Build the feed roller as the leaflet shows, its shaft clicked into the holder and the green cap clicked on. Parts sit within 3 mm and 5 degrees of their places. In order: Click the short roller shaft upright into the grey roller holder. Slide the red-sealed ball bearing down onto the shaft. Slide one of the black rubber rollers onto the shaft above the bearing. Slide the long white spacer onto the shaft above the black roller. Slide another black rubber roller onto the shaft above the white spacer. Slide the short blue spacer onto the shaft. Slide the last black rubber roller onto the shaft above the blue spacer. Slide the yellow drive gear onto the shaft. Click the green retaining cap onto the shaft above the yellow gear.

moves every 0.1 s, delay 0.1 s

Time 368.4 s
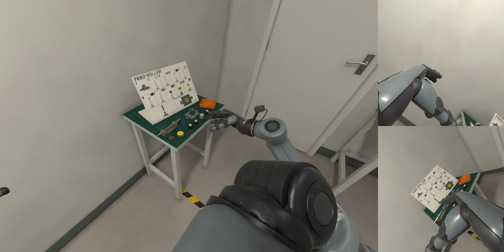C541 R520595365403524504509520598096t517487622i529606624m506607625r482607621e581601255 L384577285516521596599495485096t517513622i529394624m506393625r482393621e415605156 E447541

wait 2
L501499500501501499500
L503497500502501497500
L506496499503502495500
L508494499504503493500e499497497
L510492499505504491500e497495496
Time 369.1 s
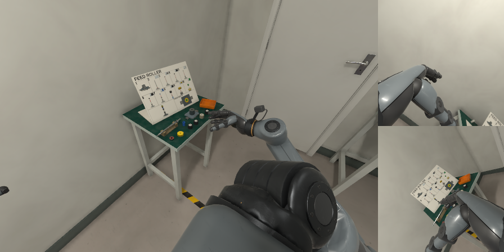C541 R520595365403524504509520598096t517487622i529606624m506607625r482607621e581601255 L386576285519518597598491483096t517513622i529394623m506393625r482393621e416605156 E447541

L512490499506505489500e498496496
L513488498506505487500e499496496
L514486497507506485500e498495495
L515483496509507483500e498495494
L516481495509507480500e498494493
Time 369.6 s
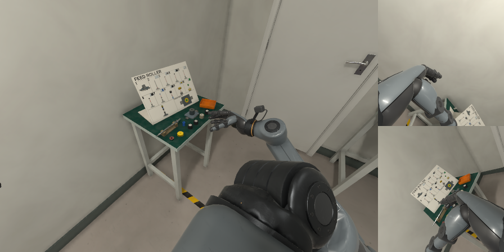C541 R520595365403524504509520598096t517487622i529606624m506607625r482607621e581600255 L393568284531500595591470471096t517513622i529394623m506393625r482393621e415603154 E447541

L516478493509508478500e498493493
L516476492510508476500e498493492
L515475491510508474500e498493492
L514472489511509472500e499492492
L511471488510510470500e499492492
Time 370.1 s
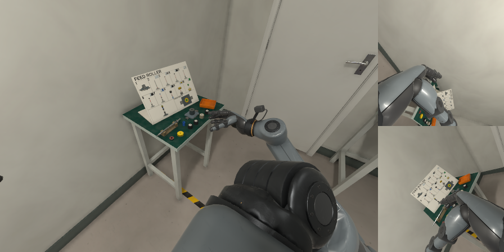C541 R520595365403524504509520598096t517487622i529606624m506607625r482607621e581601255 L402555280536468588565441452096t517513622i529394623m506393625r482393621e414599150 E447541

L508470487510510468500e498491492
L505469486509510466500e498491492
L503469485509510464500e499491492
L499469485508510462500e499491492
L494470486508510460500e499491492
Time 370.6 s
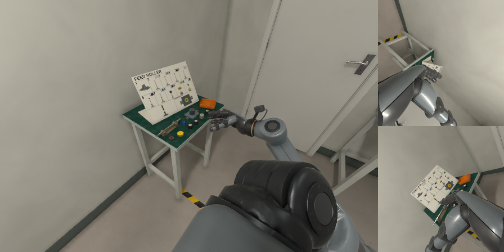C541 R520595365403524504509520598096t517487622i529606624m506607625r482607621e581601255 L405539273521438575517426434096t517513622i529394623m506393625r482393621e413594145 E447541

L490472486507510459500e499490493
L487475487506509458500e499490492
L483478488505509457500e499490493
L478481489505509456500e499488493
L475485491504508455500e499487492
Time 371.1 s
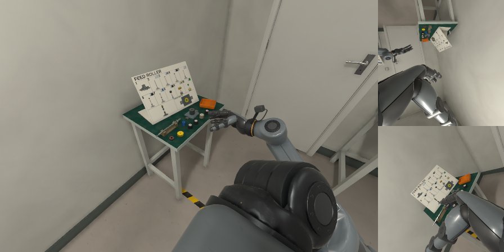C541 R520595365403524504509520598096t517487622i529606624m506607625r482607621e581601255 L396523264474431567447452430096t517513622i529394623m506393625r482393621e411587141 E447541

L472490493503507455500e499486493
L471495495502506454500e499485493
L470500497501505453500e498485493
L471505498500504453500e498484494
L473510499500504454500e499484493
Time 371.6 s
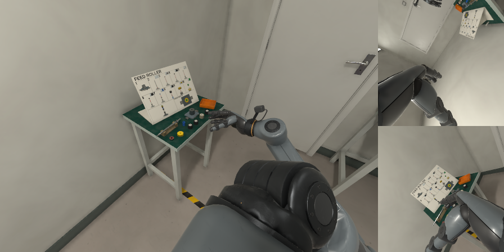C541 R520595365403524504509520598096t517487622i529606624m506607625r482607621e581600255 L379521262436469571424515437096t517513622i529394623m506393625r482393621e411578137 E447541

L476514500499503455500e500483494
L480519502498503455500e499483494
L485522503497502455500e499483495
L489525503496501456500e499483497
L494526502495501457500e500483496
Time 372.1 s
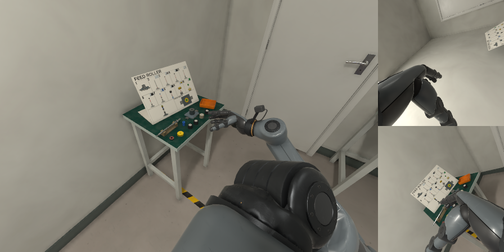C541 R520595365403524504509520598096t517487622i529606624m506607625r482607621e581601255 L368531262436522574452563440096t517513622i529394623m506393625r482393621e410569133 E447541

L499527501495501459500e501483496
L504527501494500461500e501484496
L507527501494500461500e500485498
L511525501493500463500
L514524500493499465500
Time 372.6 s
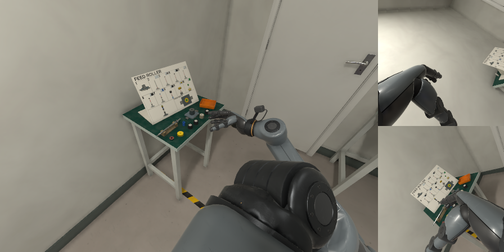C541 R520595365403524504509520598096t517487622i529606624m506607625r482607621e581600255 L370548263478569569512573432096t517513622i529394623m506393625r482393621e410560132 E447541

L516522500493499467500e500486499
Re500499501 L518520499492499469500e500485499
Re500500499 L519517498492499472500e501485500
L519515498493499474500e501487500
L519513497493499476500e501489500
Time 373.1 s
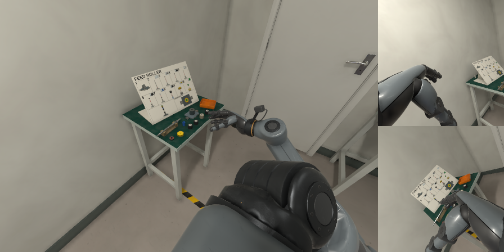C541 R520595365403524504509520598096t517487622i529606624m506607625r482607621e581600255 L381560262520578559549544425096t517513622i529394623m506393625r482393621e410552131 E447541

L518511497493499478500e500491501
L518509497493500480500e500490501
L516508497494500482500e500492501
L514506497495499486500e501495500
L512505498495499488500e501495499
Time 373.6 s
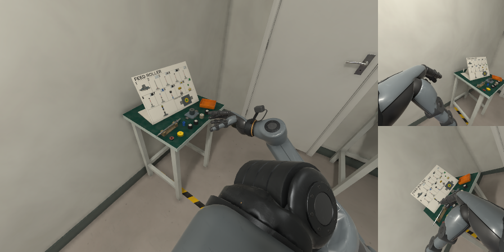C541 R520595365403524504509520598096t517487622i529606624m506607625r482607621e581601255 L392565260548571551562514422096t517513622i529394623m506393625r482393621e411547131 E447541

L510503498496500490500e500494501
L508502498497500493500e500497501
L505501499498500495500e500498500
L503501500e500498500
Le500499500
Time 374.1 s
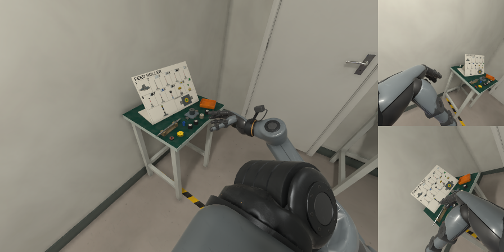C541 R520595365403524504509520598096t517487622i529606624m506607625r482607621e581601255 L397566259558566547563500423096t517513622i529394623m506393625r482393621e411545131 E447541

hold
hold
hold
Le496520501
Le493538502
Le493544505
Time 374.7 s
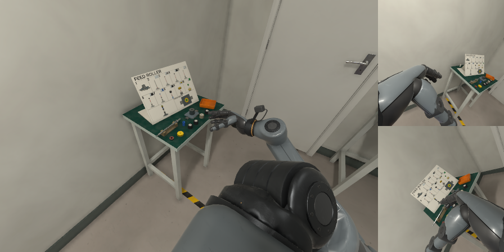C541 R520595365403524504509520598096t517487622i529606624m506607625r482607621e581600255 L397566259558566547563500422096t517513622i529394623m506393625r482393621e410548131 E447541

L499500499e495543508
Le496545511
L500499500e496544516
Le497544519
Le499544523
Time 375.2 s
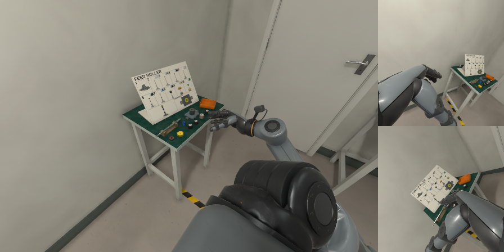C541 R520595365403524504509520598096t517487622i529606624m506607625r482607621e581601255 L397566259558566547563500422096t517513622i529394623m506393625r482393621e407572137 E447541

Le501542526
L500500500500500500500e503540529
Le504538532
L500500500500500500500e505535534
Le506532537
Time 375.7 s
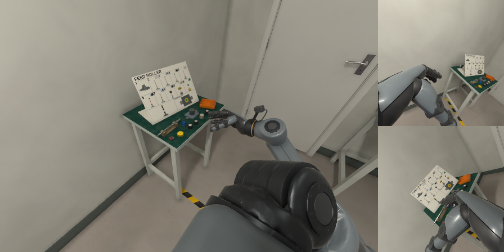C541 R520595365403524504509520598096t517487622i529606624m506607625r482607621e581600255 L397566259558566547563500422096t517513622i529394623m506393625r482393621e408594151 E447541

Le508529539
L500500500500500500500e508523536
Le504512521
hold
hold
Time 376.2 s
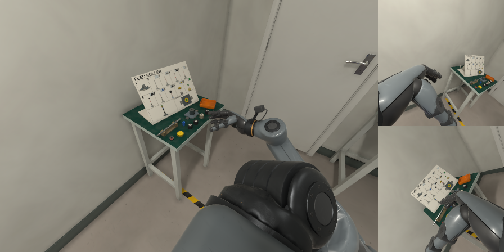C541 R520595365403524504509520598096t517487622i529606624m506607625r482607621e581600254 L397566259558566548563500422096t517513622i529394623m506393625r482393621e412607168 E447541

hold
hold
B500500497
B500500486
B500500469
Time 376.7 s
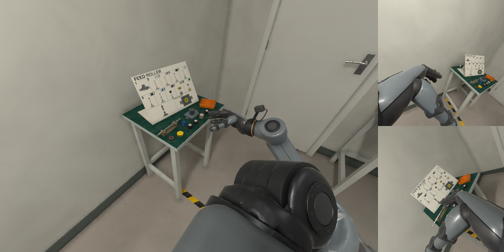C541 R520595365403524504509520598096t517487622i529606624m506607625r482607621e581600255 L397566259558566547563500422096t517513622i529394623m506393625r482393621e412607168 E447541

R501500500 L501500501 B500500452
R502500500 L501500502 B500500440
B500500432
R501500500 B500500429
R501500500 B500500431
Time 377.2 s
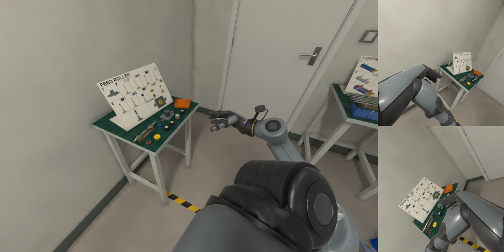C541 R520595365403524504509520598096t517487622i529606624m506607625r482607621e580600256 L397566260558566547563500422096t517513622i529394623m506393625r482393621e413607166 E447541

L500499500 B500500436
B500500447
L500500500 B500500460
R499500500 B500500478
R498499499 L499500498 B502500491
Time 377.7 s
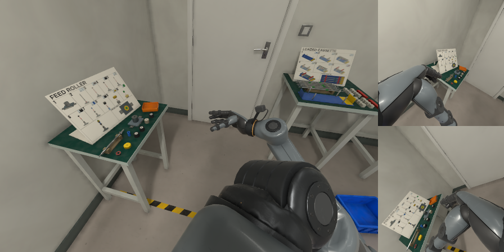C541 R521595365403524504509520598096t517487622i529606624m506607625r482607621e580600255 L397566260558566547563500422096t517513622i529394623m506393625r482393621e412607168 E447541

R497499499 B509500492
R498500500 B519500483
B531499470
R499502503 B542498458
L498502504 B551498450
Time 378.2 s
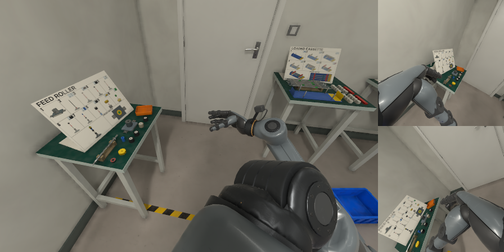C541 R520595365403524504509520598096t517487622i529606623m506607625r482607621e582601255 L396566260558566548563501423096t517513622i529394623m506393625r482393621e414607166 E447541

B557497446
B562497441
L500500501 B565496437
B566496437
B565496438
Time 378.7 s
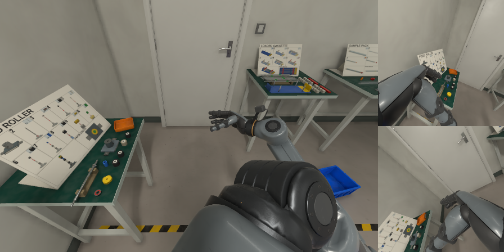C541 R520595365403524504509520598096t517487622i529606623m506607625r482607621e583600255 L397566260558566548563500422096t517513622i529394623m506393625r482393621e416607164 E447541

B561497443
B555497449
B548498455
B539498463
B528499474
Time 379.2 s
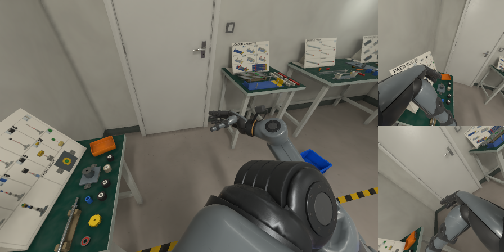C541 R521595365403525504509520598096t517487622i529606623m506607625r482607621e583600254 L397566260558566547563500422096t517513622i529394623m506393625r482393621e415607166 E447541

R501499499 L502499498 B516499486
R501499498 L502498496
hold
hold
hold
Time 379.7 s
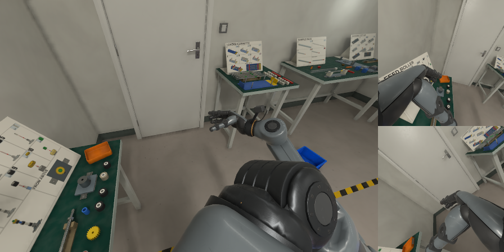C541 R520595365403524504509520598096t517487622i529606623m506607625r482607621e581600255 L396566259558566547563500422096t517513622i529394623m506393625r482393621e412607169 E447541

L499501502
hold
hold
hold
hold
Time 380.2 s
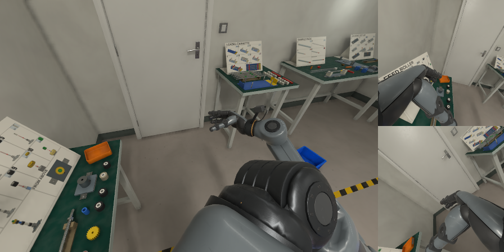C541 R520595365403524504509520598096t517487622i529606623m506607625r482607621e581600255 L397566259558566547563500422096t517513622i529394623m506393625r482393621e412607169 E447541

hold
R500502500 L500502500
R500507500e500507500 L500507500e500507500
R500515500e500516500 L500515500e499515500
R500520500e500521500 L500520500e499521500
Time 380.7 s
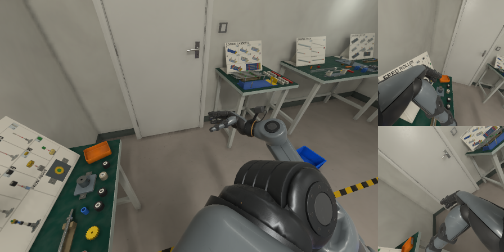C541 R520595365403524504509520598096t517487622i529606623m506607625r482607621e581601254 L397567259558566548563500422096t517513622i529394623m506393625r482393621e412607168 E447541

R500519500e501520500 L500519500e499520501
R500514500e501515500 L500514500e499515501
hold
hold
hold
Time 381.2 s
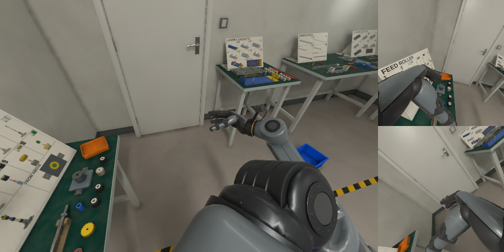C541 R520595365403524504509520598096t517487622i529606623m506607625r482607621e581601255 L397566259558566548563500422096t517513622i529394623m506393625r482393621e412607169 E447541

hold
hold
E509500
E531499
E564498
E597497
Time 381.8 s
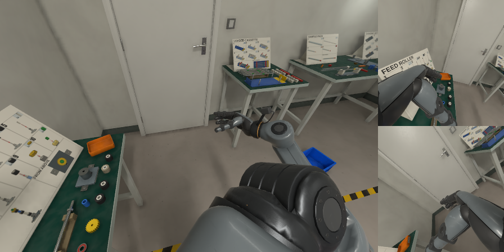C541 R529595363404524511516520597096t517487622i529606623m506607625r482607621e582601249 L399566266561566543558500418096t517513622i529394623m506393625r482393621e408607174 E451541

E623497
E639496
E641496
E630496
E607497
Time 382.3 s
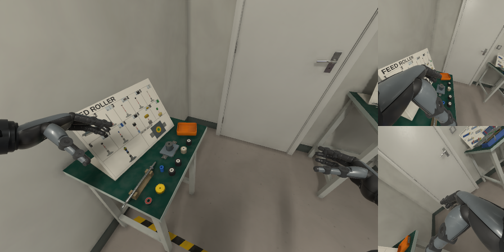C540 R607595313431524568572520566096t517487622i529606623m506607625r482607621e578601191 L445567318575566496495500400096t517513622i529394623m506393625r482393621e395608240 E489540

E573498
hold
hold
hold
hold
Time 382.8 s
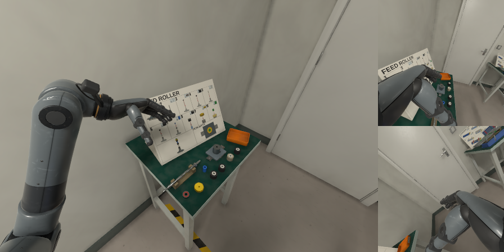C539 R629596274456524586590520540096t517487622i529606623m506607625r482607621e563601167 L476567330570566473463500407096t517513622i529394623m506393625r482393621e405608272 E507539

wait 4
Lr501508501
Lr503537497
Lr505562472
Lr504556453
Lr502529451
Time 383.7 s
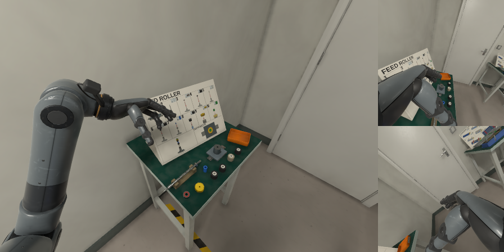C539 R629596273456524587590520540096t517487622i529606623m506607625r482607621e562601167 L477567330570566472463500407096t517513622i529394623m506393625r486445607e405608272 E507539

hold
Lr500499490
Lr500499497
R498500502500499500500 L500501500501501500500t500495501i499505501m500506500
R495500507500498499500 L501502500501503500500t500489502i499511501m500511500
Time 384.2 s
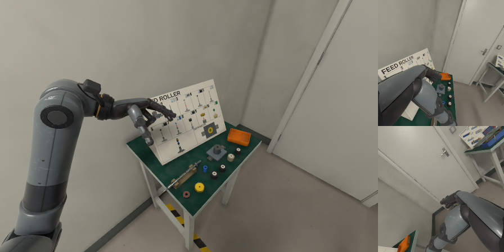C539 R629596273456524587590520540096t517487622i529606623m506607625r482607621e562601167 L477567330570566472463500407096t517513622i529394624m506393625r487459568e405608272 E507539

R490500515499495497500 L502505501503506501500t500487502i499511501m500512500
R484500523498492495500 L503508502505509501500t500488501i499512500m500512500
R478500531498489494500 L504510503506512501500i499512500m500512500
R473500538497486493500 L505512503507514501500i499511500m500512500
R471500541497485492500 L505513503508515502500t500497498i499511500m500512500
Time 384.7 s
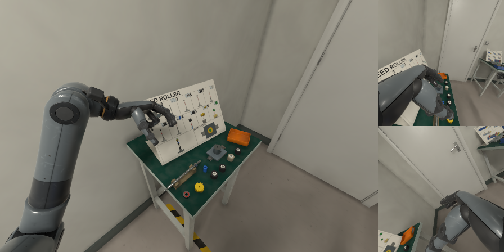C539 R622596283448529580585515550096t517487622i529606623m506607625r482607621e568602169 L478570330565569468451506413070t517497625i527411625m506410625r487459567e406608273 E507539

R470499543497485491500 L506514503509516502500t500492499i499511500m500512500
R469499543497485491500 L505515503509517502500t500489500i499512500m500512500
R469500543497485492500 L505514503509517502500t500488500i499511500m500512500
R469500544497485492500 L505514502509517502500t500489500i499506500m500505500
R469499544497485491500 L506514502509516502500t500490500i500504500m500504500
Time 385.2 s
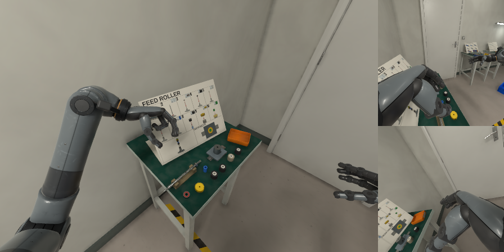C539 R605596305433542561570506571096t517487622i529606623m506607625r482607621e588603180 L480578331552577462427516434041t517487624i526429625m506429625r487459567e408608276 E507539

R469499544497485491500 L506514503508516502500m500501500
R469499543497485491500 L505514503508516502500t500494499i500506499m500506499r500500498
R468499544497485491500 L505514502509516502500t500499500i500501500m500501500r500500499
R468499543498485492500 L505514502509516502500t500497500i500501500m500501500
R470498540498486493500e517494554 L506513502509517501500t501488497i500504498m500504498r500500499
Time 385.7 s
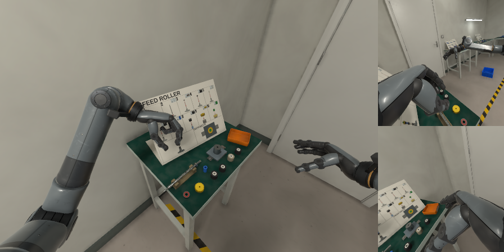C539 R586597330427558535544501590096t517487622i529606623m506607625r482607621e607599204 L483587333535585462409522465025t517476623i525435625m506434624r487459566e411606280 E507539

R475499534498488493500e510495549 L506514501508517502500t500498500i500498500m500499500r500500501e502492511
R481499527498491494500 L506514501509517502500e497489511
R487499518499494496500 L505514501509516502500e500490510
R492499510500497498500 L505513501509516502500e500490510
L506513501509516502500e497487511
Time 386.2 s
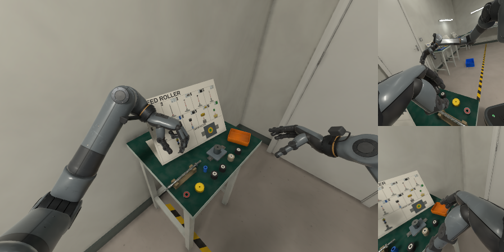C539 R576597344428566520528501596096t517487622i529606623m506607625r482607621e613596227 L485594334522591466403522495023t517473623i525433625m506433624r487459567e412602286 E507539

L505514501509516502500e499488511
L505514501508516501500e498487511
R499500500 L505514501508516501500e499486511
L505514501509516502500
L506514501509517502500e505491510
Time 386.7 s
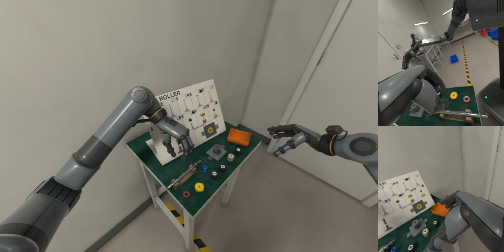C539 R575597345428566520527500596096t517487622i529606623m506607625r482607621e613596229 L487602335511597476406517528024t517474623i525433625m506433624r487459567e411595292 E507539

L506514501509517502500e501487511
L505514501509516502500e502489509
L504513501509516501500e504492507
L504513500508515501500e503490508
L504511501507513502500e501490507
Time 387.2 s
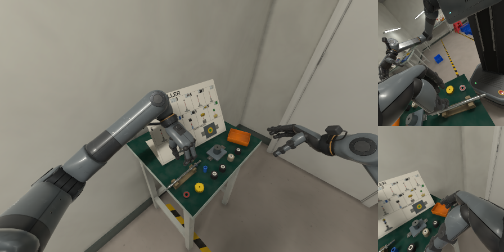C539 R575597345428566520527500596096t517487622i529606623m506607625r482607621e613596229 L490611336502600492421506561024t517474623i525433625m506433624r487459567e413590297 E507539

L503509500505510501500e503495505
L502506500504507501500
L501503500502504500500
hold
L500500500500500500500
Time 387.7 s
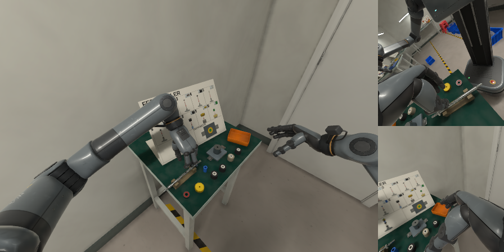C539 R575597345428566520527500596096t517487622i529606623m506607625r482607621e613596229 L491614337499600499430500571024t517474623i525433625m506433624r487459567e414587299 E507539

L500500500
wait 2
L500505500
L500512500
L500520500501500500500
L499526500
L499526499
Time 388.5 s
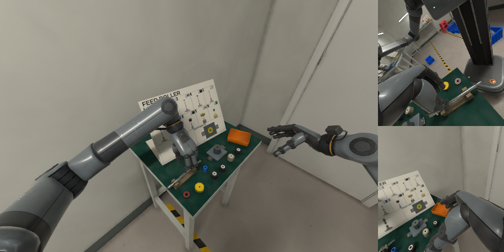C539 R575597345428566520527500596096t517487622i529606623m506607625r482607621e613596229 L491619337499600500430500571024t517474623i525433625m506433624r487459567e414589298 E507539

L499523500
L500520500
L500517500t500498500i500503500m500502500
L500514499t500496500i500505500m500505500
L500512499t500496500
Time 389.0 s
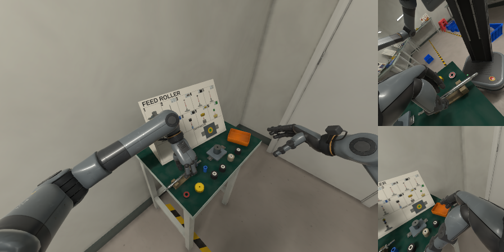C539 R575597345428566520527500596096t517487622i529606623m506607625r482607621e613596229 L491630337499600500430499571024t517474623i525433625m506433624r487459567e415593296 E507539

L500507500t500496500i500505500m500505500
Lt500496500i500505500m500505500
Lt500496500i500505500m500505500
Lt500496500m500500499
Lt500496500i500500499m500499499
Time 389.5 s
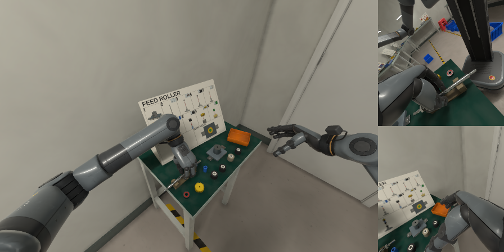C539 R575597345428566520527500596096t517487622i529606623m506607625r482607621e613596229 L491634337499600500430499571012t517468623i525440625m506440625r487459567e415594295 E507539

Lt500496500i500499500
Lt500498500
Lt500498499i500505499m500502500r500500499
Lt500495498i499508498m500504499r500500497
Lt501492497i499508497m500505498
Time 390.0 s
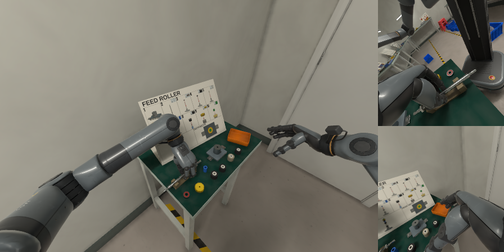C539 R575597345428566520527500596096t517487622i529606623m506607625r482607621e613596229 L491634337499600500430499571008t517464624i525440625m506439624r487459567e415594295 E507539

Lr500500497
Lt501491497r500500497
Li499506498r500500497
Lr500500497
Lr500500497
